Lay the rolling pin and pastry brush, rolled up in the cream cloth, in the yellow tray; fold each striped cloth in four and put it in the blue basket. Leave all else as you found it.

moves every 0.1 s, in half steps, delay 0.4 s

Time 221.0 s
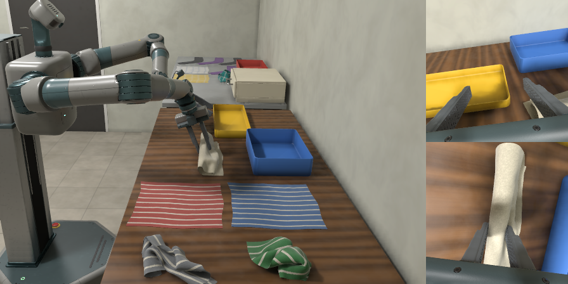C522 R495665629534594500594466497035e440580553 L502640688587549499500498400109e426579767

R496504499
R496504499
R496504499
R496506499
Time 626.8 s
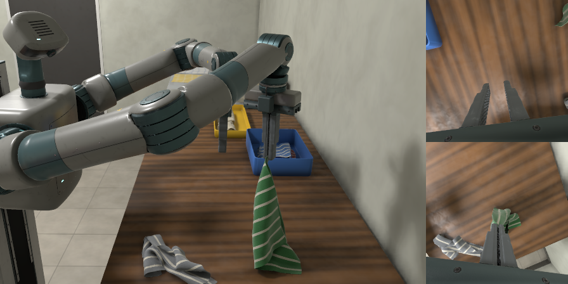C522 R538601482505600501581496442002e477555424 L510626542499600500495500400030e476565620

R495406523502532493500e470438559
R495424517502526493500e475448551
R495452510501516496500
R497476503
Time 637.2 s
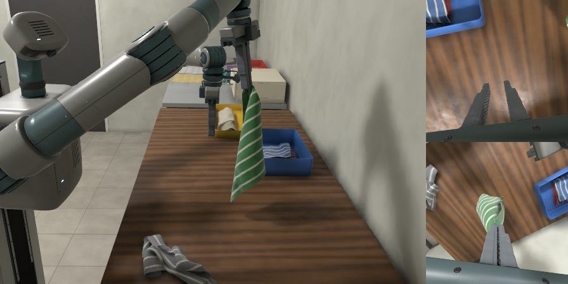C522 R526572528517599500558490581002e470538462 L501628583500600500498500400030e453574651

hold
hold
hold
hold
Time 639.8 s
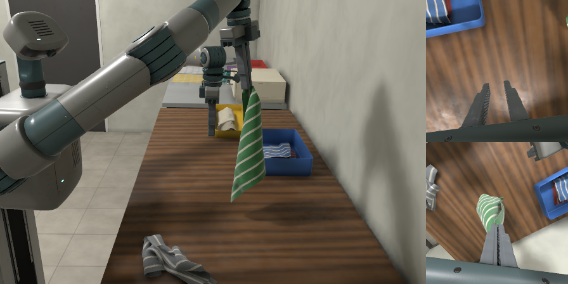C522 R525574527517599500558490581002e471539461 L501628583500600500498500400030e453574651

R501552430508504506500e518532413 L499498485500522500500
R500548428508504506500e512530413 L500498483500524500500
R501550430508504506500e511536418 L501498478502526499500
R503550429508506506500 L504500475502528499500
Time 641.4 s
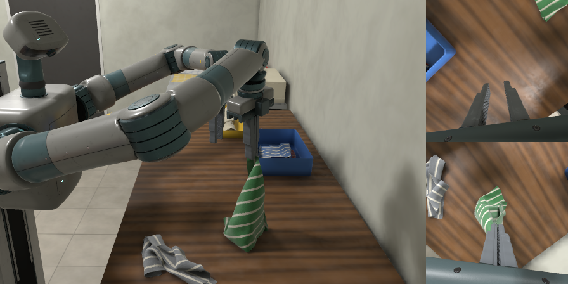C522 R528611487508599513569486571002e475563410 L506630569500600500444500417030e464574642

R501554436508508506500 L516506456500534500500
R501556436508510504500 L517508452499536498500
R500556434506510504500 L518510449499536498500
R498556435506510504500e476538449 L518508447499536498500
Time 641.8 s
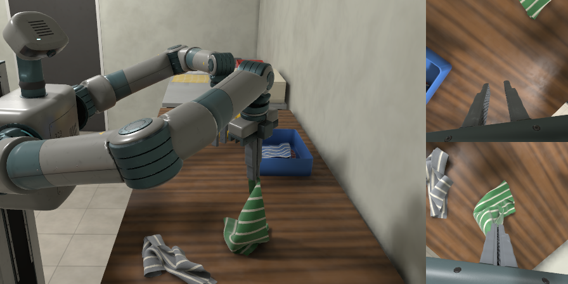C522 R528620476506598517572484568002e472570399 L509631563500600500429500429030e468573637

R501554436506510506500 L518508447500538500500
R499556437508510506500 L518508447500538500500
R501556436508510506500 L518510447500538500500
R501556436508510506500 L519510447500536500500
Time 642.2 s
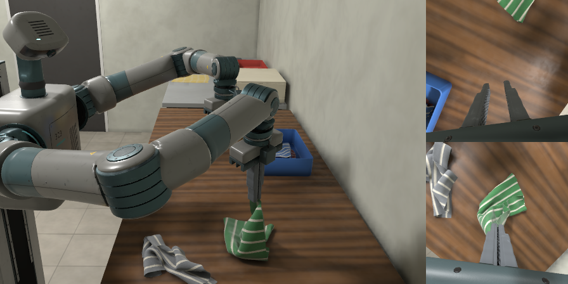C522 R528630465504598521576484563002e468577390 L512632555500600500416500445030e473574630

R501556436508510506500 L519508447499536498500
R499556437508510506500 L520508448499536498500
R499554437508510504500 L520510448499534498500
R498552435506510504500 L521510446500532500500
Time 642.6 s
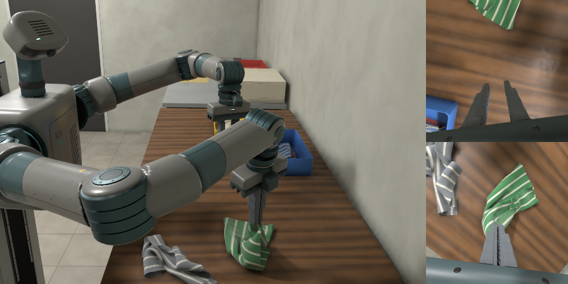C522 R529639455502597525580483558002e463584382 L515634546500600500406500465030e479576622

R498548433508512504500 L523512445500530500500
R498548435508512504500 L523512445500530500500
R498540441508512504500 L520510455500526500500
R499532454505510502500e481518481 L517508462497520499500
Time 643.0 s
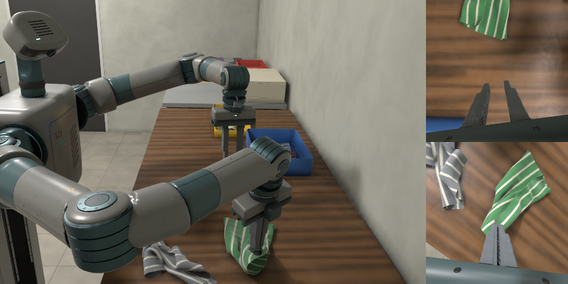C522 R529648444501596530583483553002e458591375 L519636537500600500401500484030e483577614

R496518472e490506491 L510504480497512499500
hold
L500498500
R499496503
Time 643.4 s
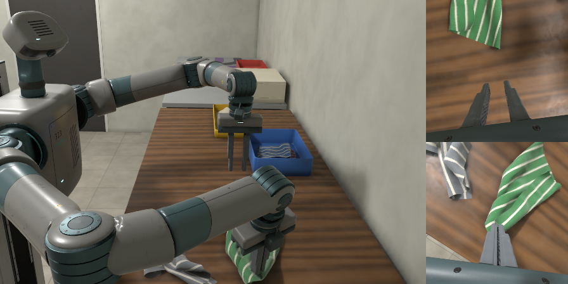C522 R529656434501594534587483547002e453596370 L522638528500600500400500499030e487579605

hold
hold
hold
hold
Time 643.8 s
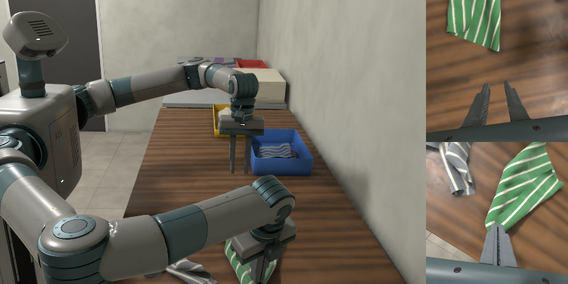C522 R529657432501594534587483545002e452595369 L523638527500600499400500502030e487579604

R499496504 L497498503
L498498505
R499496504
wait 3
L504504488
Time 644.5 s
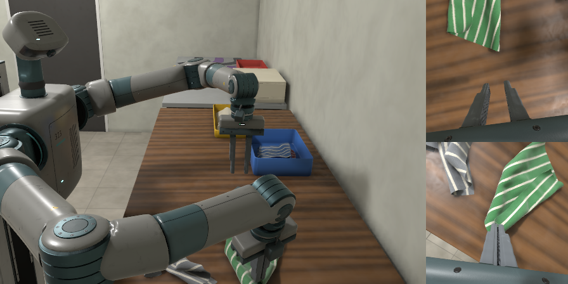C522 R529657432501594534587483545002e452595370 L523638527500600499400500502030e487579605

L513510470e512498462
L523518450e519502440
L530524434502500499500e523508422
L536528426
L536530422
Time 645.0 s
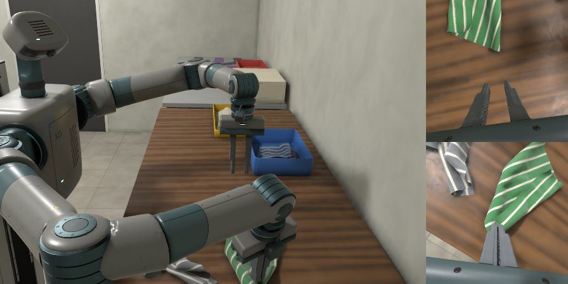C522 R529657432501594534587483545002e452595370 L524639526500600499400500502030e488579603

L536530422
L536532422
L534532422
L532532423
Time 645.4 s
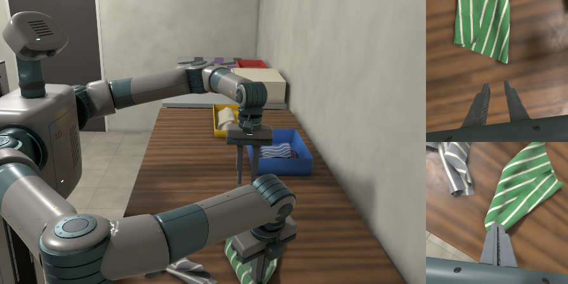C522 R529657432501594534587483545002e453595370 L529643514500600500400500502030e491581590

L527528433
L524522447
L514514468
L505506485
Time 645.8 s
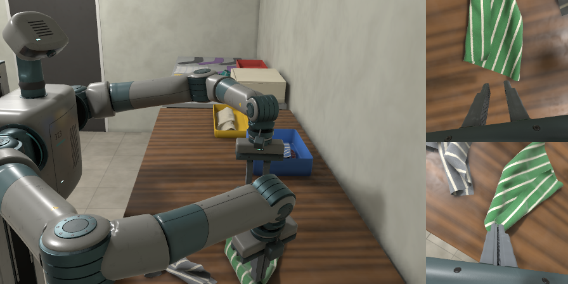C522 R529657432501594534587483545002e453595370 L535649501499600500400499502030e493584575

hold
hold
L499506498500504500497
L500516494501508502497
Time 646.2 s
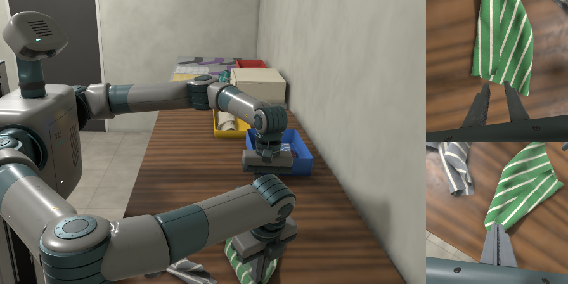C522 R529657432501594534587483545002e453595370 L539652494500600501400500501030e494586566

L500528487499514503500
L500536483499518504500
L502540482499522504500
L504544482499522504500
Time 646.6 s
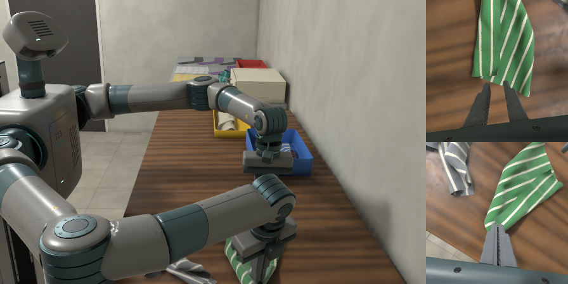C522 R529657432501594534587483545002e453595370 L539653493500600500400500503027e494587565

L502546482499518503500
L502544487500514500500
L500540494500508500500
L497532499
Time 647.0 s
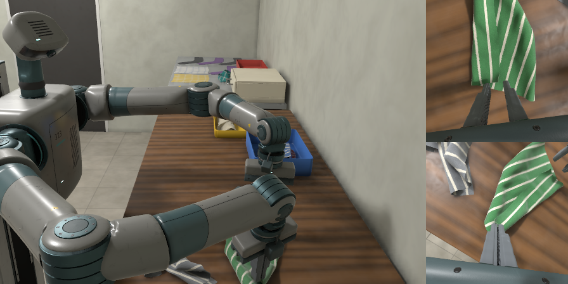C522 R529657432501594534587483545002e453595370 L539660490497600501401497514027e494592561

L498520501500502500500
hold
hold
hold
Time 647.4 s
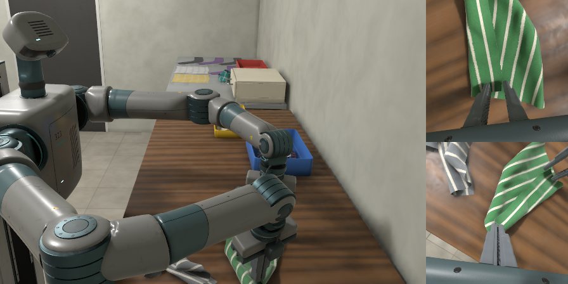C522 R529657432501594534587483545002e453595370 L540667488496600501402496521027e494596558

hold
L498500505
L498502505
L496504508
L496504506
L498502505
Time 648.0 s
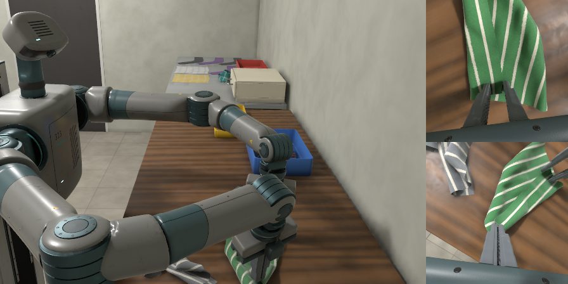C522 R529657432501594534587483545002e453595370 L540668488496600501402496521027e494597558

hold
hold
hold
hold
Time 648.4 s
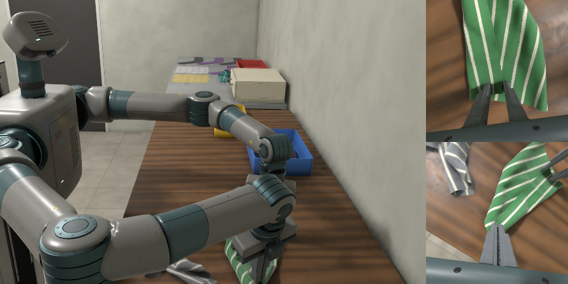C522 R529657432501594534587483545002e453595370 L540669489496600501402496521027e494597559

L497500503
L497504503
L497506503
L498506501
L498506501
hold
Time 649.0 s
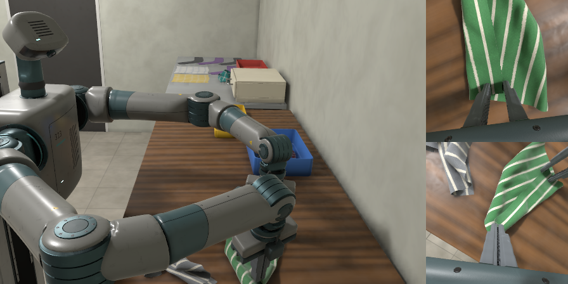C522 R529657432501594534587483545002e453595370 L540670489496600501402496521027e494598559

hold
hold
L497504503
R499498503
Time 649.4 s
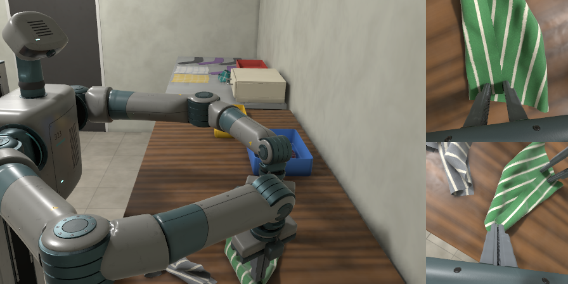C522 R529657432501594534587483545002e453595370 L540670489497600501402497521027e494598559

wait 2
L496504501498500501497
hold
L496504501500500500497
L496504501501500502500
L496504501501500502497
hold
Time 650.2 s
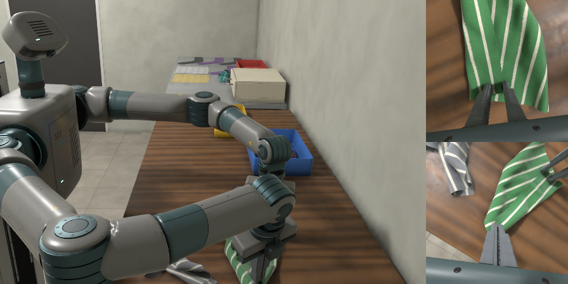C522 R529657432501594534587483545002e453595370 L540670489497600500402497521024e494598559

L494504502501500502497
hold
L494504502500500500497
hold
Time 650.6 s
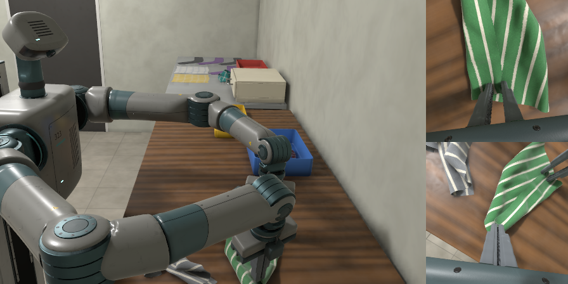C522 R529657432501594534587483545002e453595370 L540670489497600501402497521018e494598559

L497504503498500501497
hold
L497502503499500503497
L497504503
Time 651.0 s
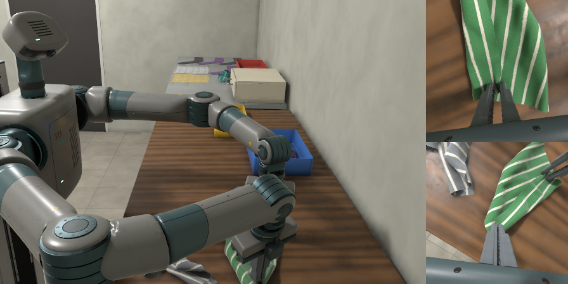C522 R529657432501594534587483545002e453595370 L540670489497600501402497521013e494598559

L496504501501500502497
hold
hold
hold
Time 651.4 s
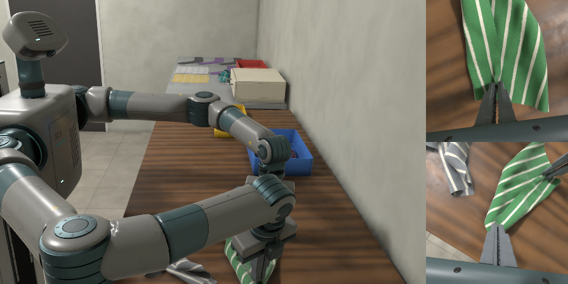C522 R529657432501594534587483545002e453595370 L540670489497600500402497521005e494598559

L497504503500500500500
L496504501500500500507
L494504502
hold
hold
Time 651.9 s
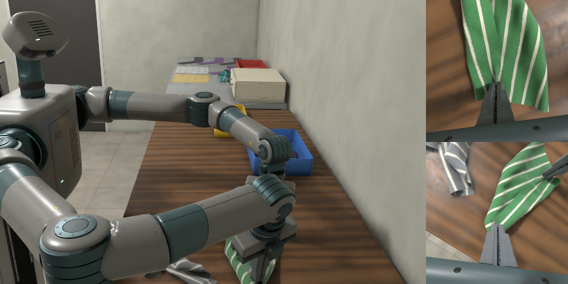C522 R529657432501594534587483545002e453595370 L540670489497600501402496521002e494598559

L494504502
hold
hold
L495504504
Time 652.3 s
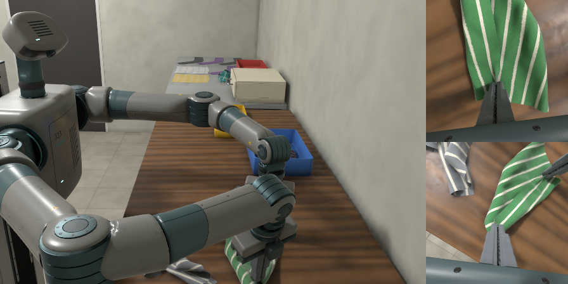C522 R529657432501594534587483545002e453595370 L539670489497600501402497521002e494598559

L492504503
hold
hold
hold
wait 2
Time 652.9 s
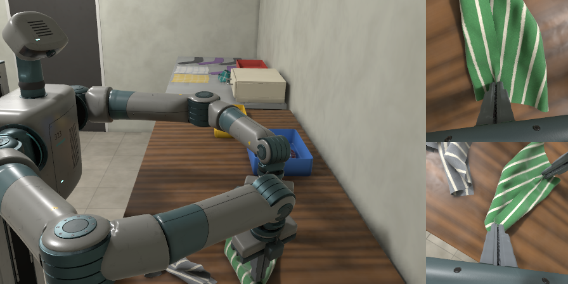C522 R529657432501594534587483545002e453595370 L539670489497600501402497521002e494598560

hold
L497504503500500500492
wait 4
L497490503
L497480503
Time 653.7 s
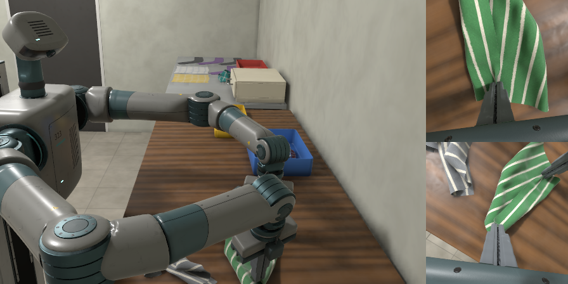C522 R529657432501594534587483545002e453595370 L539670489497600500402497521002e494598560

L497462503
L496448501
L496446501
L498454501
L499470503
L499484503
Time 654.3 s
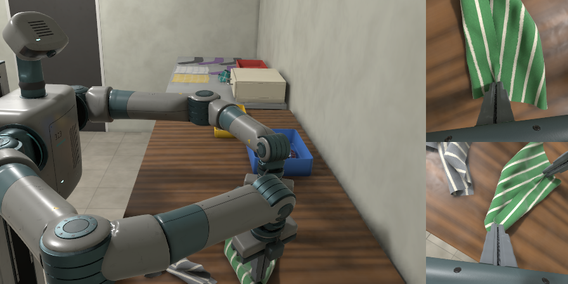C522 R529657432501594534587483545002e453595370 L539667489497600501402497521002e494595560

hold
hold
hold
hold
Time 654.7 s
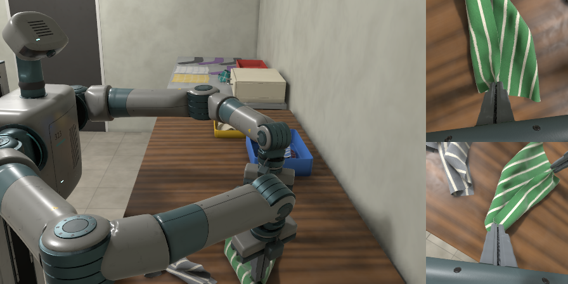C522 R529657432501594534587483545002e453595370 L539660489497600501402497521002e494592560

R499482503498504501500 L496480506500498500500
R499464504495510504500 L494460508499496498500
R501440508493516505500 L491432516499492498500
R500424511490520508500 L488414519499490496500
R500414513489522506500 L485402524499486496500
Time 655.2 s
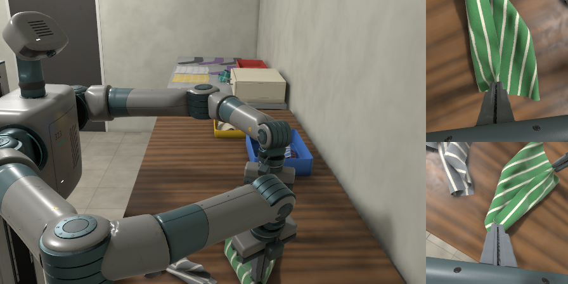C522 R529657432501594534587483545002e453595370 L539660489497600501402497521002e494592560

R503410516489522506500 L483398525499486496500
R505408520489518504500 L476400529499482498500
R509408525490512501500 L470404534500480500500
R511408530491508499500e527444541 L464406536500478500500
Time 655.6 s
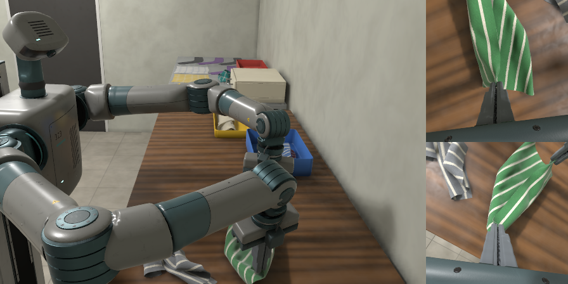C522 R529648433501595530592487538002e455589372 L538649491498600500401498517002e493584564

R512408534491504499500e527442546 L463408539500476500500
R513410536491504499500 L459410540500474500500
R514410540490500497500 L458410542501472502500
R516414545492496494500 L454414544500470500500
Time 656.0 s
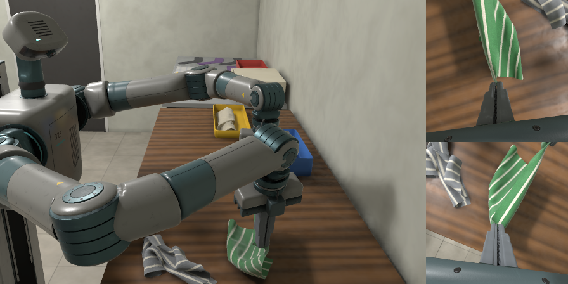C522 R531633436501597525595491530002e458581377 L534633495500600500400500507002e492575570

R519418555492490494500 L449420543500466500500
R521430567491482493500 L445432543499460498500
R523444577488474491500 L441444544500456500500
R525454582488468491500 L441454544499454498500
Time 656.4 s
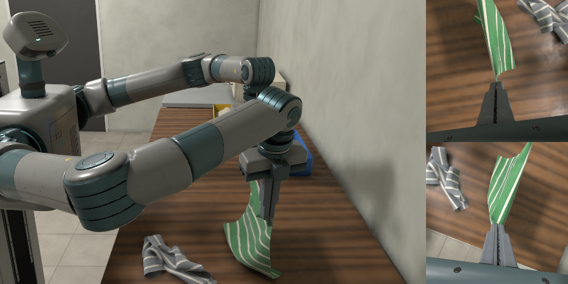C522 R533619442503598520595492529002e462571385 L528618502500600499400500492002e489566578

R525460584490466491500 L440458540499454498500
R526460586490466491500 L440460540499454498500
R526460586490466489500 L437460539499454498500
R526460586490464489500 L437462539499454498500e470462547
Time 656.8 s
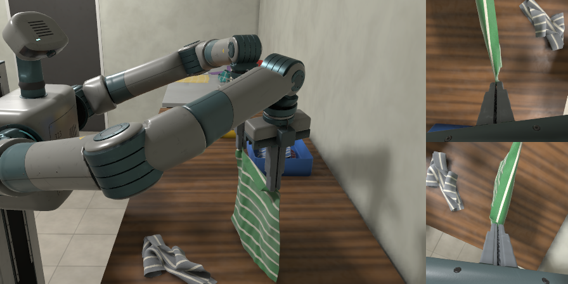C522 R537608452505599515591490540002e468565397 L519608509501600499405501470002e485559587

R525462584490464489500 L440462540499454496500
R521468573490468491500 L449468535499460498500
R518474557494476494500 L457474528499468498500
R510484535496486495500 L472484516500480500500
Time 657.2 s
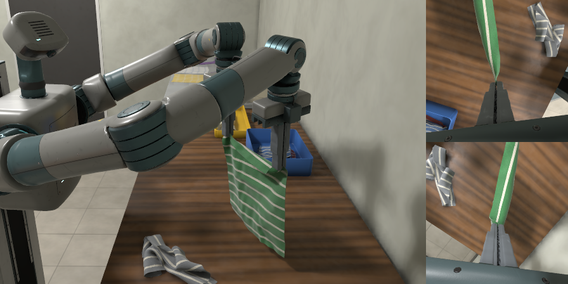C522 R542601466507599510581488557002e474560411 L510601515503600499416502446002e481553595

hold
hold
L496498501
hold
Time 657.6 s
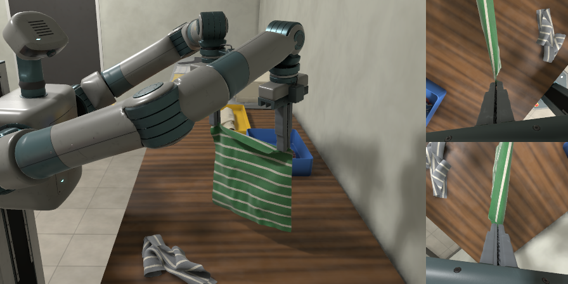C522 R546596478509599507570488571002e477557423 L502596521505600499430503429002e476548601

hold
hold
hold
hold
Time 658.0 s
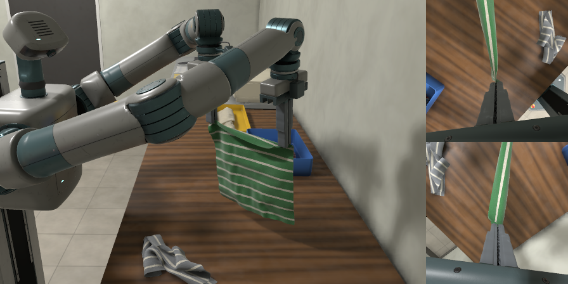C522 R546596479510599507568488572002e477557424 L501596521506600499432503427002e476548601

hold
hold
hold
hold
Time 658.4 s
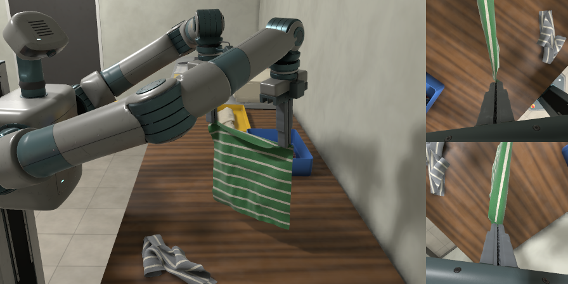C522 R546596480510599507568488572002e477557424 L501596521506600499432503427002e476548601

hold
hold
hold
hold
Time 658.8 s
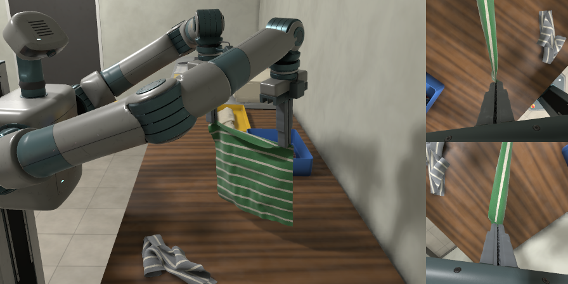C522 R546596480510599507568488572002e477557424 L501596521506600499432503427002e476548601

hold
hold
hold
hold
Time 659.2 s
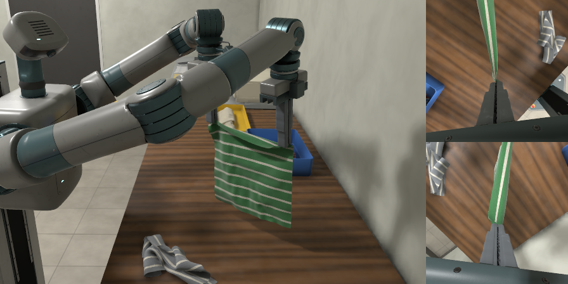C522 R546596480510599507568488572002e477557424 L501596521506600499432503427002e476548601

hold
hold
hold
hold
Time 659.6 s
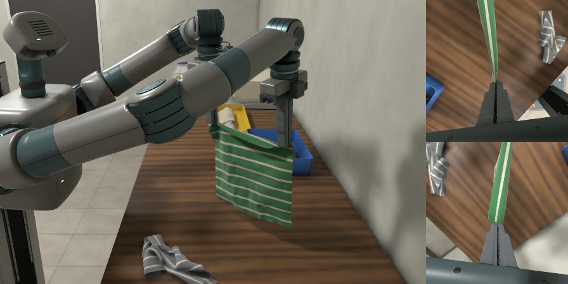C522 R546596480510599507568488572002e477557424 L501596521506600499432503427002e476548601

hold
hold
hold
hold
